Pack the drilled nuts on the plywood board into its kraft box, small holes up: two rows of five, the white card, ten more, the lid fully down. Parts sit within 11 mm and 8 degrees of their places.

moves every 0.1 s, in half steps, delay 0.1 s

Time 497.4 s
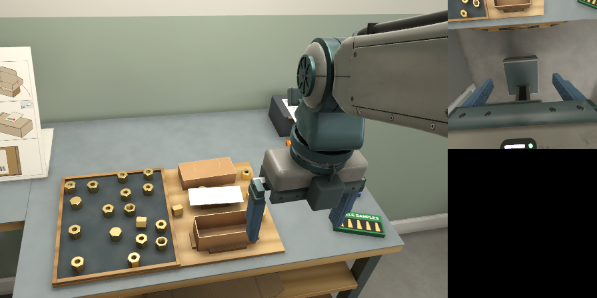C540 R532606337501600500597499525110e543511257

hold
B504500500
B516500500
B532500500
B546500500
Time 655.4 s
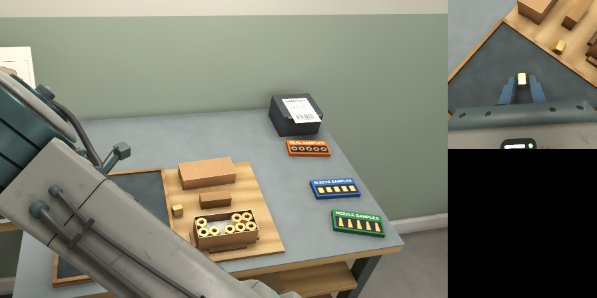C540 R464670397534580550583500444024e452560307

R500514500521500485500
hold
R501500502504500499500
hold
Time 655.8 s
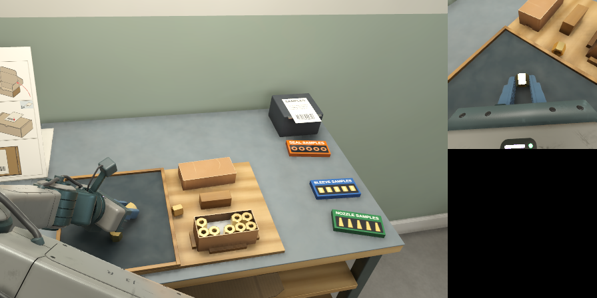C540 R463672398540570559583500444024e447569299

hold
R502502499500500500511
hold
hold
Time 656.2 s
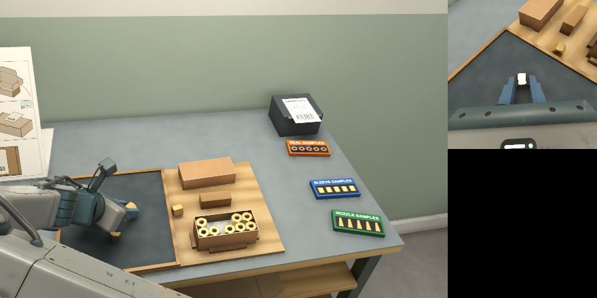C540 R463672398540570559583500444024e446570299

hold
R500500500493500504500
R500500500481500512500
R502500499472500519500
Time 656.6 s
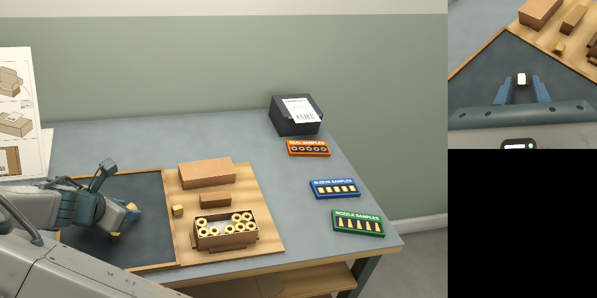C540 R463672397539571558583500444035e447568300

R502500499470500519500
R499500498468500520500
R498500501469500522500
R501500502469500522500
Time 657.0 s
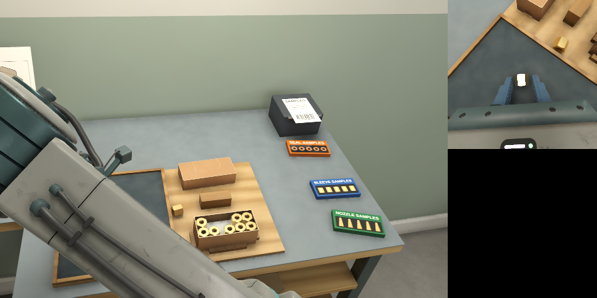C540 R463672397527588540583500444035e464552321

R500500500468500520500
R499500498468500520500
R499500498469500522500e589482580
R500500500469500522500
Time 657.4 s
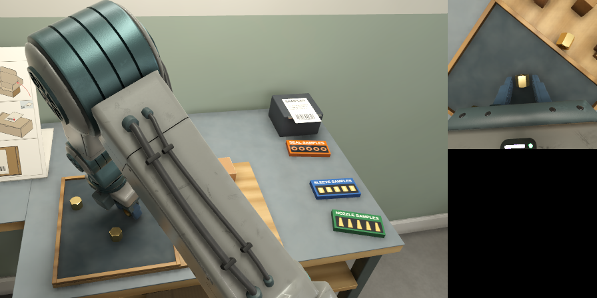C540 R464672397514597519583499444035e481546338

R500500500469500522500
R499500498468500520500
R499500498468500520500
R500500500469500522500
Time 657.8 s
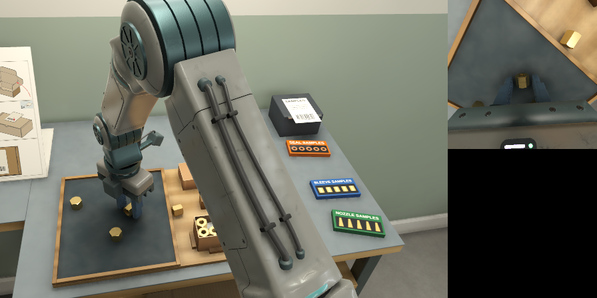C540 R463672397501600501583500444035e493546348

R502502499469502522500
R501500498468502520500
R499502498468500520500
R500500500469500522500
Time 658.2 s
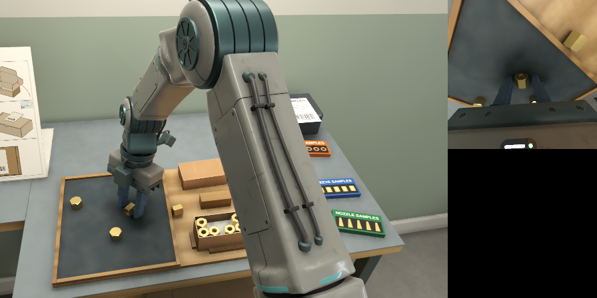C540 R463672397485596476582499443035e507554361

R500500500469500522500
R500500500469500522500
R499502498469500522500
R500500500470500519500
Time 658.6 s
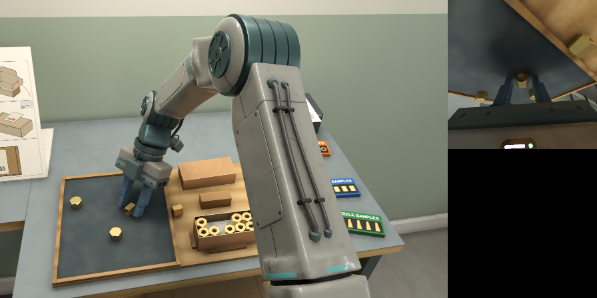C540 R463673397472587458583500444035e514561367

R500498500472500519500
R500500500477500515500
hold
R499500498497500503500
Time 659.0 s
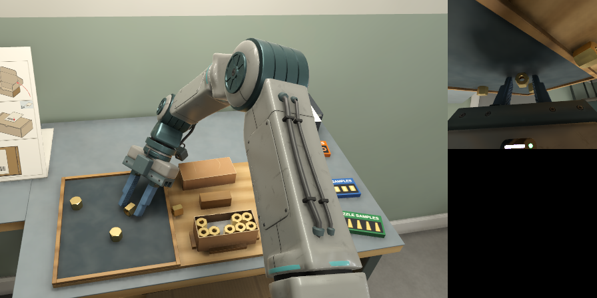C540 R463673397462573443583499444035e520572374

hold
hold
R501500502500500500485
hold
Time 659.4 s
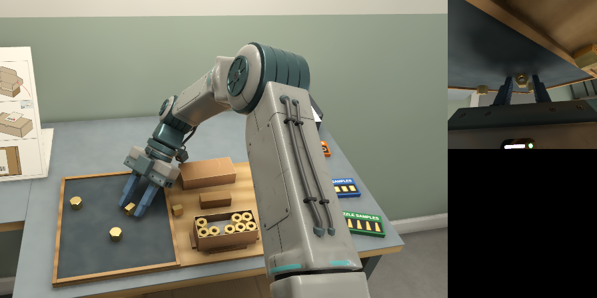C540 R463673396461571442583500444035e521572374

R500500500500500500493
hold
R500494500507500496500
R500486500517500488500
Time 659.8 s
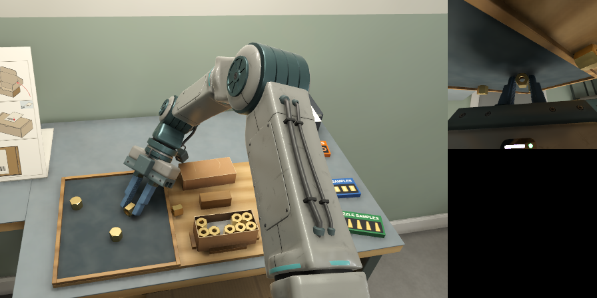C540 R463673396461571442583500444024e521573374

R499484498526500482500
R500490500531500478500
R501496502531500478500
R501500502531500478500
